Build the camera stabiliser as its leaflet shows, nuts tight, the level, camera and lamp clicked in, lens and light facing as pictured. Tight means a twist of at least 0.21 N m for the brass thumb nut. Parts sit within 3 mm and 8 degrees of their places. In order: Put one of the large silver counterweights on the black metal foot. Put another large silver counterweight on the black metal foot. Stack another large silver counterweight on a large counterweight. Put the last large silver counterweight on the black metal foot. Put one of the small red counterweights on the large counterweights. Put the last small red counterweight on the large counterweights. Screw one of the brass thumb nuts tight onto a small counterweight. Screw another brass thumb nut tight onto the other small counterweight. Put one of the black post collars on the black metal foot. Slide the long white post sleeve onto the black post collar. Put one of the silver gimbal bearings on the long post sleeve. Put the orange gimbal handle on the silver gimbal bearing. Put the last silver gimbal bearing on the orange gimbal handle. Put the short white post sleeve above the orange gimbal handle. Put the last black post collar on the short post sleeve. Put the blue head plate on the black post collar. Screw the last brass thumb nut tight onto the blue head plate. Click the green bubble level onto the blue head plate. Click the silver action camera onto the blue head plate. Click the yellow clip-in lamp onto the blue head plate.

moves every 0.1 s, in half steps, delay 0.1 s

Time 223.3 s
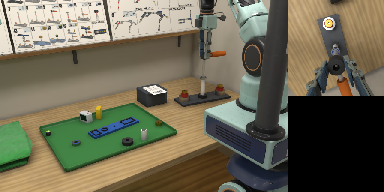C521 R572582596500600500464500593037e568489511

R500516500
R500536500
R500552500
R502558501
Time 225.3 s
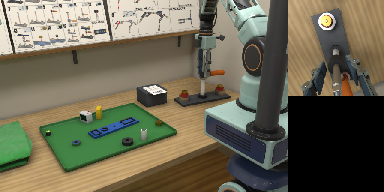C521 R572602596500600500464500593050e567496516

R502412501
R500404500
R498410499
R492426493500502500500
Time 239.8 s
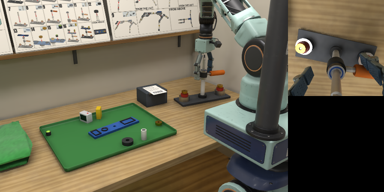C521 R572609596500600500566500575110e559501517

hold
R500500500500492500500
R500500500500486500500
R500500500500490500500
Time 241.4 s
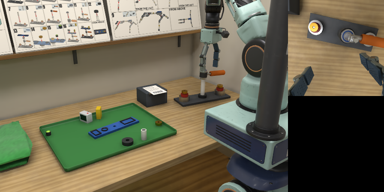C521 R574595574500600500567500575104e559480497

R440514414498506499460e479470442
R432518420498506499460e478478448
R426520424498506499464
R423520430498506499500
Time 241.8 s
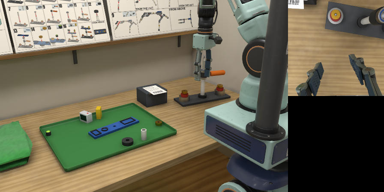C521 R560599556500600501570500571050e555474485

R420522431498506499500
R420522433
R420522433499504502500
R419522435499506502500
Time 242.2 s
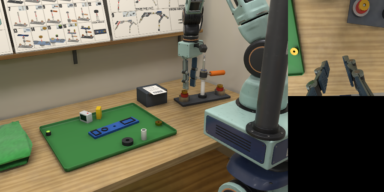C521 R543603541500600500573499569036e549473476

R419522435e466504465
R417522434498504499500
R420524433500506500500
R422526431499506502500
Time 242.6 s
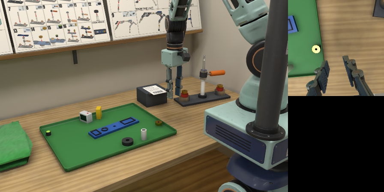C521 R524608527501600500575499566036e542474468

R425524430499504502500
R427526429499504502500
R431530424499506502500
R437530423500506500500
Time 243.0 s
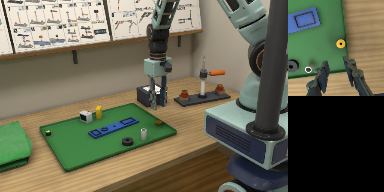C521 R508614511500600500578500563036e535477461

R449530431500504500500e467518463
R461532441499504502500e470518473
R478530462e479514488
R490524478
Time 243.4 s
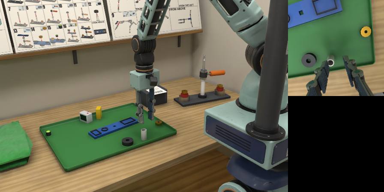C521 R498621497500600501580499560036e528481455

R496512491
hold
hold
hold
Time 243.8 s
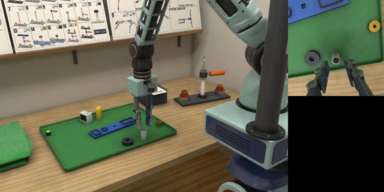C521 R497623495500600500580500560036e527481455

R499518502
R499534502
R498536501
R499528502
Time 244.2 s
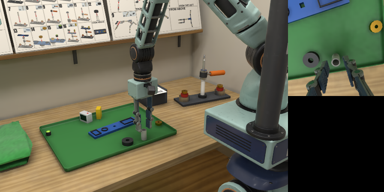C521 R497628496500600500580500560036e524485457

R502514501
R501504498
hold
R500500500500502500481
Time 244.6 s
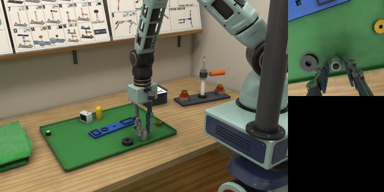C521 R497631496500600500580500560036e523486458

hold
hold
hold
hold
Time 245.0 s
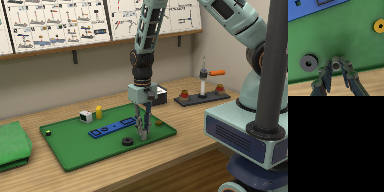C521 R497631496500600500581500559021e523486458

hold
R501482502500500500490
R504464507500500500490
R516448523500502500490
R531442544500506500500
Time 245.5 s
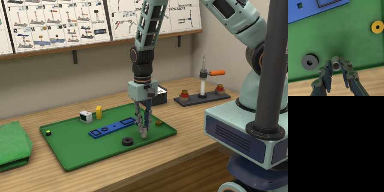C521 R498626497500600500581500559020e527482457

R542440562498508499500
R550444571498506499500
R553446576501506498500
R554450578501506498500e528486517
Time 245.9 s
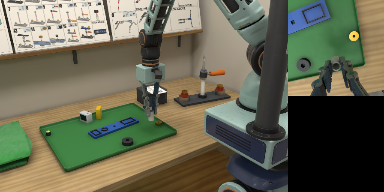C521 R507613511499600500583501555020e537475462

R554452578501506498500
R554454578501506498500
R554454580500506500500
R556458579500506500500
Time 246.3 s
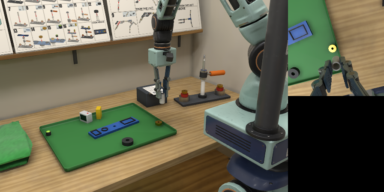C521 R519602527500600500586500551020e543473467

R556458579501506498500
R554458578501506498500
R556456581502506501500
R557458583502506501500e508508536
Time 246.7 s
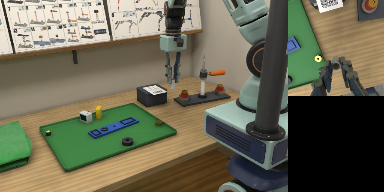C521 R531593545500600500588500547020e547474474

R556458581500506500500e503514538
R554458580501506498500
R556458579501504498500
R556458581502504501500
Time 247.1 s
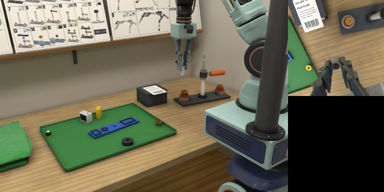C521 R544583562500600500590500543020e548477484

R556460581502506501500
R556460581502506501500
R554460580500506500500
R554462578500506500500
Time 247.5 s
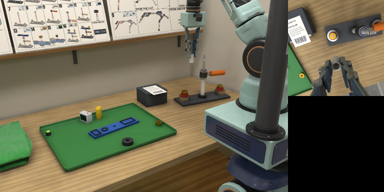C521 R556574579500600500592500539020e553483497

R550468571
R543474560502504501500
R531484544e513528535
R519494528e506520523
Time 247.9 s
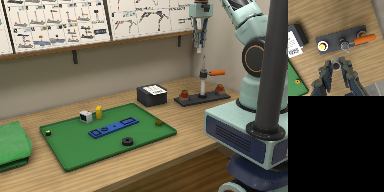C521 R567567594500600499593501536020e558491508

R509500513
hold
hold
hold
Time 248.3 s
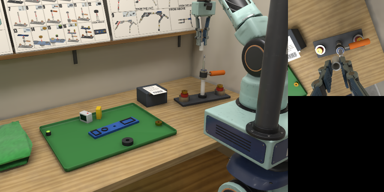C521 R569567596500600500593500536020e558492509

R513506500
R526514497
R522520496
R511522499
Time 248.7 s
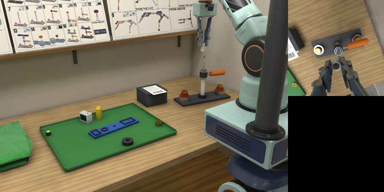C521 R572569596500600500593500536020e559491509

R502522501
R500522500
R500518500
R500516500
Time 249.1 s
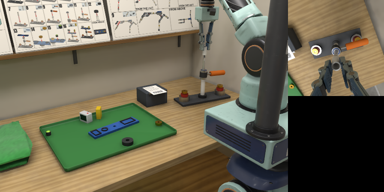C521 R573574596500600500593500536020e559492510

R500516500
R500514500
R500508500
hold
